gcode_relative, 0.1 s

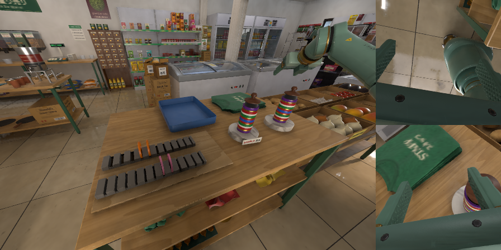R 657 -679 297, 69 -39 -61, -49 -87 1, 77. L 433 378 230, -1 0 -100, 0 -100 0, 110. Base. Head -20 34. Camera 219 -30 421, 78 -28 -56, -34 -94 0

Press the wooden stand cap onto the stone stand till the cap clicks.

M2
